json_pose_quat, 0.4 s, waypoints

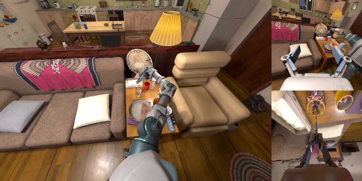R 268 -790 176, 53 12 -84, -23 97 0, 8. L 476 193 531, 6 -100 -7, -98 -7 17, 96. Base. Head -72 50. Camera 61 -77 915, 19 -61 -77, -95 -31 0
{"right": {"position": [0.268, -0.790, 0.176], "rotation": [0.281, -0.109, 0.953, 0.033], "gripper": 0.008}, "left": {"position": [0.476, 0.193, 0.531], "rotation": [0.508, 0.572, -0.456, 0.455], "gripper": 0.096}, "base": [0.000, 0.000, 0.000], "head": [-1.259, 0.874]}

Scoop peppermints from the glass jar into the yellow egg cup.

{"right": {"position": [0.266, -0.790, 0.171], "rotation": [0.304, -0.108, 0.946, 0.036], "gripper": 0.000}, "left": {"rotation": [0.508, 0.572, -0.456, 0.456]}, "head": [-1.257, 0.874]}
